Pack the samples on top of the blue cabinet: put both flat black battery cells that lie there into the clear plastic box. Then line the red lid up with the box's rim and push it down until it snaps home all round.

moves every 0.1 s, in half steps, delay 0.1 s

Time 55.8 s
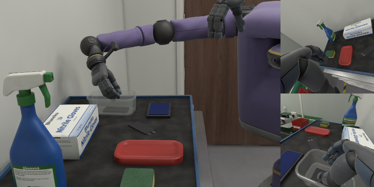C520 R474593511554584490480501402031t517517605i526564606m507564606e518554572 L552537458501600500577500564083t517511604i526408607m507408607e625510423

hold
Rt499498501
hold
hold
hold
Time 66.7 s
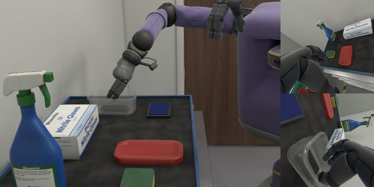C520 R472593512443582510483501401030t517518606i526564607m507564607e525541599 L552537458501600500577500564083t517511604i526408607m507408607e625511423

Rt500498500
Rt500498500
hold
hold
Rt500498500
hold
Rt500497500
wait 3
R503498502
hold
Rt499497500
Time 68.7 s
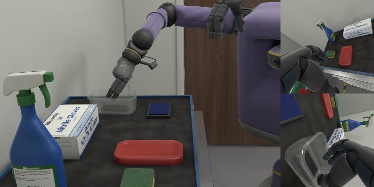C520 R472592513443582511483501401035t517514605i526565606m507565606e525541599 L552537458501600500577500564083t517511604i526408607m507408607e625511423

R517450461499498490500t501479499i500524500m500524500e490474465
R526456434494498485500t500486499e485466446
R533470413495498481500
R539486398497498477500
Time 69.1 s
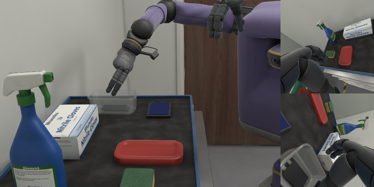C520 R475583504449586509484500401083t517491605i526590607m507590607e523536593 L552537458500600500577500564083t517511604i526408607m507408607e625510423

R544494389495498476500i500501500m500501500
R545494388494498478500
R544494389494498478500e493496398
R545496388495498476500e501500393
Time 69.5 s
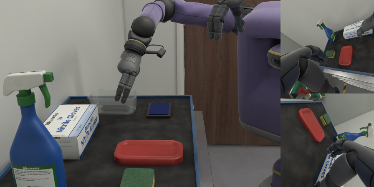C520 R484582481464593505486500401083t516489604i526592607m507592607e520533573 L552537457501600500577500564083t517511604i526408607m507408607e625510423

R542498388495496476500e508510397
R541502390492496477500e512522397
R539514398492498477500e517532400
R537536410494498478500e522542404
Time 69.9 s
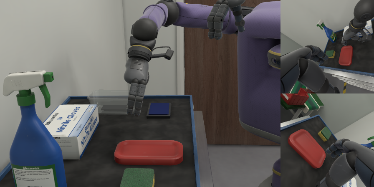C520 R493582456482598500488498401083t516488604i526592607m507592607e521534551 L552537457501600500577500564083t517511604i526408607m507408607e625510423

R529552429495498481500
R520560449497498485500
R511554472497498489500
R507536488
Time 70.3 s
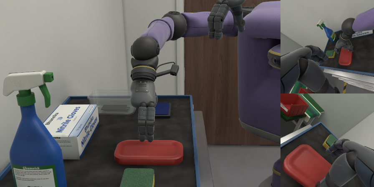C520 R500593440497600497489497401083t516488604i526592607m507592607e526544534 L552537457501600500577500564083t517511604i526408607m507408607e625510423

R504516497
R503502502500500500500
R503498502
hold
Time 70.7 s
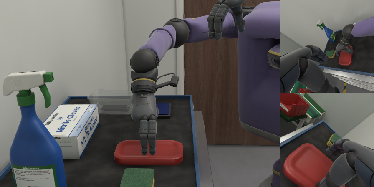C520 R500598438500600496489496401083t516488604i526592607m507592607e527548532 L552537457501600500577500564083t517511604i526408607m507408607e625510423

hold
Rt500499499i500501499m500501499
Rt501494497i500507496m500507496
Rt500487493i500514492m500514492
Rt499483489i500518488m500514491
